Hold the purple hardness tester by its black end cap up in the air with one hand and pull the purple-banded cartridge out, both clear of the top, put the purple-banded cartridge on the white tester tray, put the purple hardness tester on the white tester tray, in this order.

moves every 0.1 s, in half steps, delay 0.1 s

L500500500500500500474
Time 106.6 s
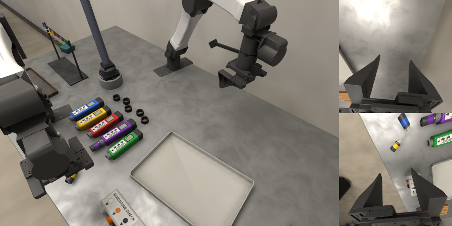C546 R431625321500600500582500557075 L553625406500600499582501558075

R502500500500496498500 L492502497498504500500
R504498501498490498500 L479504493496510499500
R504498501497480493500 L458506487494520501500
R506496503495470491500 L436508482489530502500
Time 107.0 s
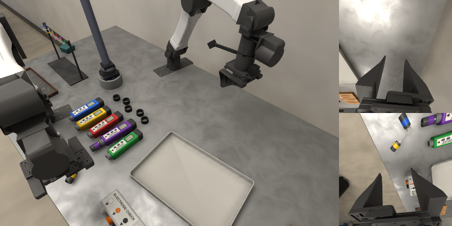C546 R431625321501600500580499560075 L550626405500600498584501554049

R510496504496464489500 L423512475488538502500
R512496504496462489500 L417512474486540502500
R510496504496460489500 L413512472486540502500
R509496506496460489500 L411512473486542502500
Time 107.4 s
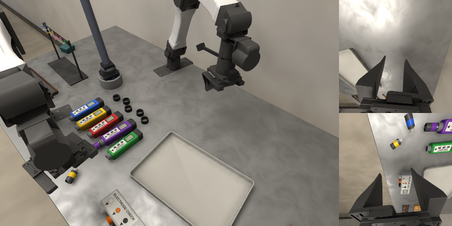C546 R432625322508600498565496576075 L536628401497600491594506533049

R511494506496460487500 L411514473486542502500
R511494506494462487500 L413514474486542502500
R512494504494462487500 L411514473486542502500
R510496504496462489500 L411514473486542502500
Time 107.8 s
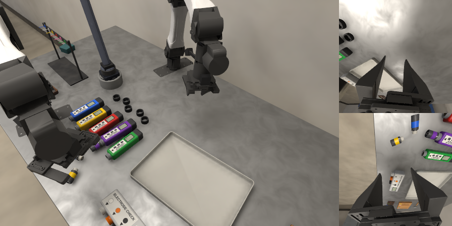C546 R434624323515599498543495590075 L519630395493598483599508507049

R512496504496460489500 L411514473486542502500
R511496506496460489500 L409514475484542501500
R511494506494462489500 L409512475486540502500
R509494506494462487500 L409512475486540502500
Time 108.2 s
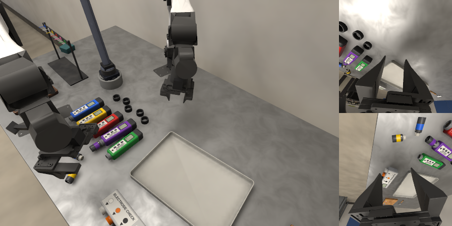C546 R436623324522598500519495598075 L502633391487596477597509479049

R509494506496462487500 L411514473486542502500
R511496506496462489500 L413516476486542502500
R510496504495466491500 L411516475486542502500
R508496503497472491500 L411516475486542502500
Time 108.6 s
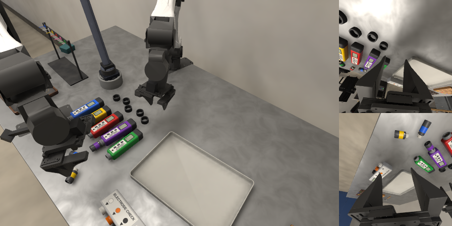C546 R437622325528596504495498600075 L486635386479594472589506454049

R506496503497482493500 L413516476488542502500
L415514476488540502500
L429512478489534502500
L448508483492524501500
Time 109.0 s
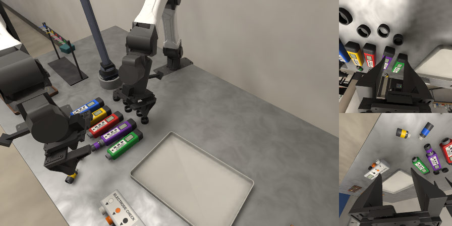C546 R438622325530595505486499599075 L470638381471591471574502433049

L465504490494516501500
L479502494
hold
L497500495498504500500
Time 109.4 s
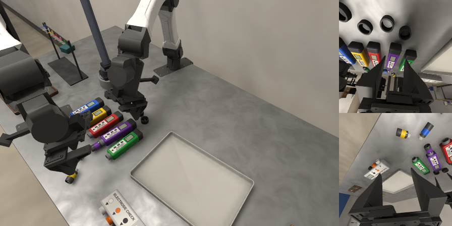C546 R438622325530595505486499599075 L464639380468590471568500427049

hold
hold
hold
L491518494500504500500
L485536493498506500500
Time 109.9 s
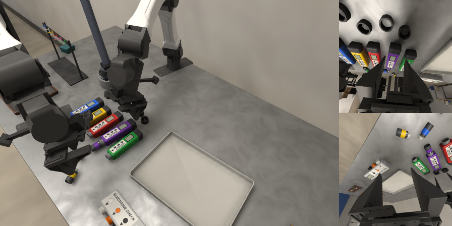C546 R438622325530595505486499599075 L464639380468590471567500426049

L487546494498506500500
L492548497
L496546497
L498540500
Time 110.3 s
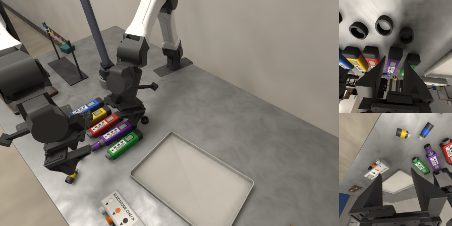C546 R438622325530595505486499599075 L462646379467590471565499424049

L498526500
hold
hold
L498502500500502500460
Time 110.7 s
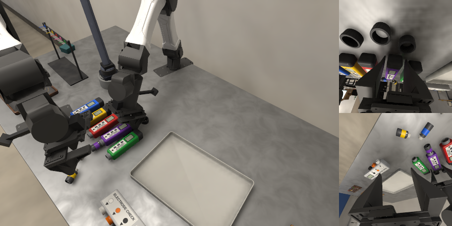C546 R438622325530595505486499599075 L462651379467590471565499424049

L498502500500502500460
L498502500500502500460
L498502498500502500490
L498502498500502500490
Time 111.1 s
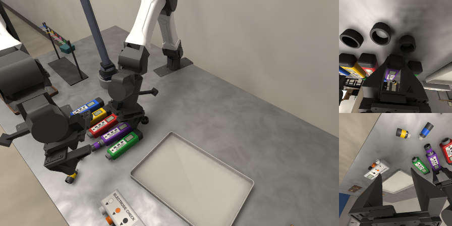C546 R438622325530595505486499599075 L462652379467590471565499424034

L500502500500502500490
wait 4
R511494506501492496471 L498484500
R522490512499486494500 L500462500
R535482520497476491500 L503432496
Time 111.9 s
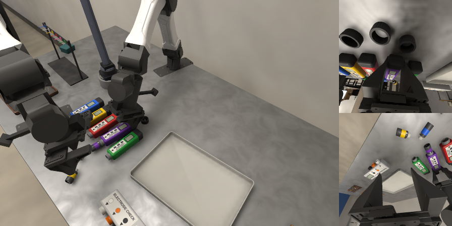C546 R438622325531595505484499599073 L462651379467590472565500424034

R546476528496468489500 L510410491
R553472533496462489500 L533408483496500501500
R555472537496460489500 L559416475
R557472538496460487500 L582432467496498499500
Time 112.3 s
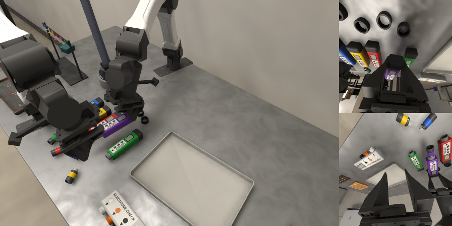C546 R446618330535593509467503594046 L465637377468590471565499424034

R559472538498460488500 L591444462
R557472538498462488500 L593456462
R551476535498464489500 L587462465498500500500
R538482526497472491500 L567470472
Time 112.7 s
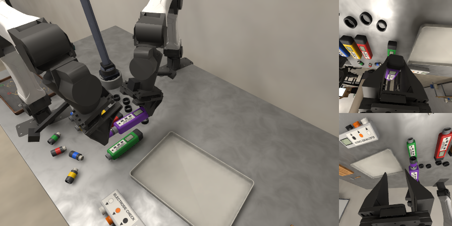C546 R456613337539591516445509583046 L481626371469590470566498425034

R527488519499480496500 L544478481
R516492511498488498500 L524488488500500502500
R509496506500494498500 L511492492
R503498505
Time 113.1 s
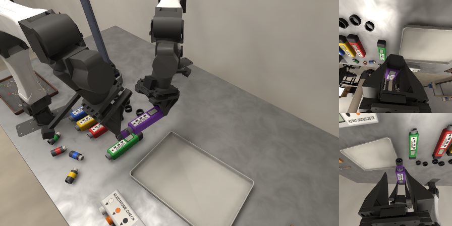C546 R462610340540589520434513574046 L492622367470590469567497426034

hold
R502500502
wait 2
R508518511502502500500
R515534523504506501500
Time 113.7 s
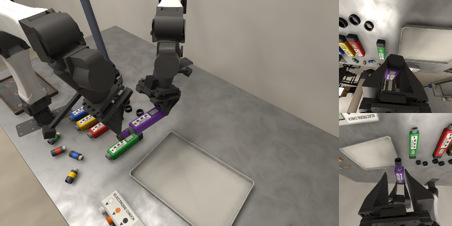C546 R463610340540589521434513574046 L492622367470590469567497426034

R522548526504510501500
R525552522502508500500
R522548516
R516536511
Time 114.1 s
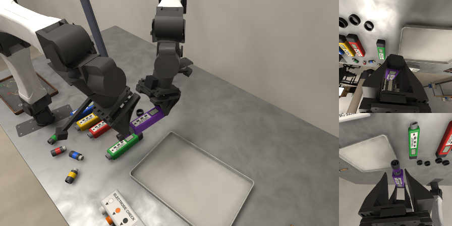C546 R466618345541589521437511577046 L492622367470590469567497426034

R509520506500502500500
R504510501
hold
R500504500500502502460
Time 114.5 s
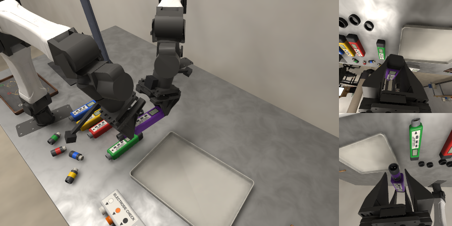C546 R468622346541589521437511577046 L492622367470590469567497426034

R500502500500502502460
R500502500500500502460
R500502498500500500476
hold
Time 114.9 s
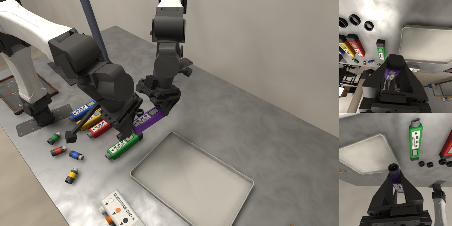C546 R468622346541589521437510577021 L492622367470590469567497426034

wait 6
R489504492495502505500 L508504513505500497500
R478506484492504513500 L520508528511498492500
R467508476487506516500 L527510543518496487500
R456508471484508522500 L536512554525494484500
R447510465482510525500 L544512566530494480500
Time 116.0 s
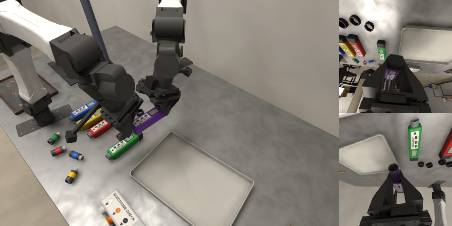C546 R467623345539590520438510578021 L493622368471591470567498426034

R440510460479510529500 L551514575534492477500
R434512455479512531500 L555514584537492474500
R431512452476512535500 L558514591539492472500
R429510452474512534500 L560514593541492470500
R446506469482508525500 L546510576534494477500
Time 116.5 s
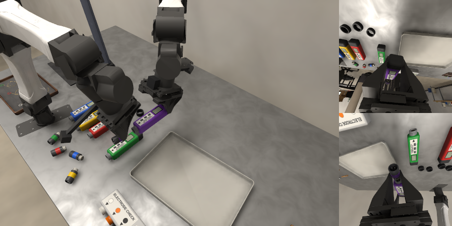C546 R462624341532594513440510579021 L498623374478595478569500428034

R472502487 L520502538
R485500493
hold
hold
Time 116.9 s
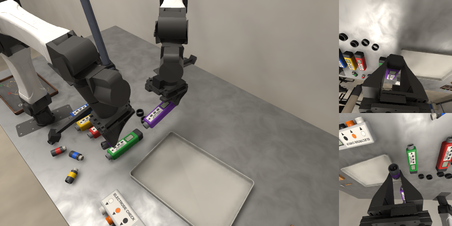C546 R458624339526596508441509580021 L501624380484598487570502429034

hold
R511506496502500502500
R530514491506498501500
R557526487512498498500
R581534487517498495500
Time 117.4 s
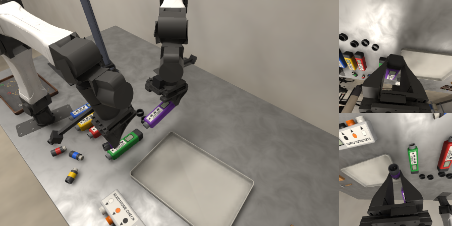C546 R462626338525596510441508580021 L501624380484598487570502429034

R596542483521500493500
R598546482523500494500
R596554483523498494500
R587562486521498495500
